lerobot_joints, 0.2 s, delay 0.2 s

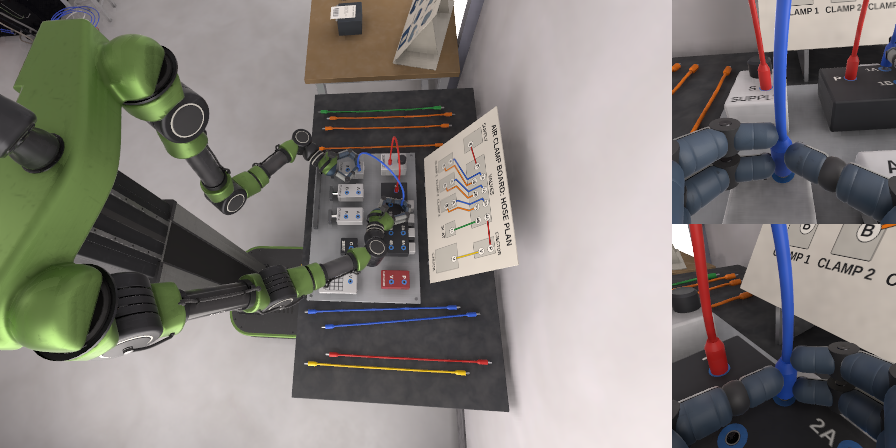R joints -30 27 41 87 -54 -14, 622 231 899, 68 69 -23, 73 -67 13, 4, tips 0 -9 128, 12 13 131, -12 12 132. L joints 52 -14 92 73 -90 -9, 464 371 896, 97 0 -25, -3 -99 -15, 4, tips 0 9 128, 12 -12 131, -12 -12 132. Torso joints 701. Base. Camera 532 -246 2014, -12 33 -94, 99 5 -11
{"right_j1.pos": -29.5, "right_j2.pos": 26.9, "right_j3.pos": 40.6, "right_j4.pos": 87.2, "right_j5.pos": -54.3, "right_j6.pos": -14.2, "right_grip.pos": 3, "right_thumb_x.pos": 0.0, "right_thumb_y.pos": -9.1, "right_thumb_z.pos": 127.9, "right_index_x.pos": 11.5, "right_index_y.pos": 12.5, "right_index_z.pos": 131.2, "right_middle_x.pos": -11.5, "right_middle_y.pos": 12.1, "right_middle_z.pos": 132.3, "left_j1.pos": 52.2, "left_j2.pos": -13.5, "left_j3.pos": 91.9, "left_j4.pos": 72.8, "left_j5.pos": -89.9, "left_j6.pos": -9.4, "left_grip.pos": 3, "left_thumb_x.pos": 0.0, "left_thumb_y.pos": 9.0, "left_thumb_z.pos": 127.6, "left_index_x.pos": 11.5, "left_index_y.pos": -12.1, "left_index_z.pos": 130.8, "left_middle_x.pos": -11.5, "left_middle_y.pos": -12.3, "left_middle_z.pos": 132.1, "t1.pos": 700.7, "forward.pos": 0.0, "left.pos": 0.0, "turn_left.pos": 0.0}

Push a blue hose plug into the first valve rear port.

{"right_j1.pos": -29.5, "right_j2.pos": 29.5, "right_j3.pos": 33.7, "right_j4.pos": 90.1, "right_j5.pos": -54.2, "right_j6.pos": -19.2, "right_grip.pos": 0, "right_thumb_x.pos": 0.0, "right_thumb_y.pos": 2.9, "right_thumb_z.pos": 120.9, "right_index_x.pos": 11.5, "right_index_y.pos": 2.0, "right_index_z.pos": 125.2, "right_middle_x.pos": -11.5, "right_middle_y.pos": -0.4, "right_middle_z.pos": 124.3, "left_j1.pos": 52.1, "left_j2.pos": -12.8, "left_j3.pos": 89.1, "left_j4.pos": 72.7, "left_j5.pos": -89.2, "left_j6.pos": -11.0, "left_grip.pos": 0, "left_thumb_x.pos": 0.0, "left_thumb_y.pos": -1.5, "left_thumb_z.pos": 121.1, "left_index_x.pos": 11.5, "left_index_y.pos": -1.0, "left_index_z.pos": 124.8, "left_middle_x.pos": -11.5, "left_middle_y.pos": 0.2, "left_middle_z.pos": 124.6, "t1.pos": 699.9, "forward.pos": 0.0, "left.pos": 0.0, "turn_left.pos": 0.0}
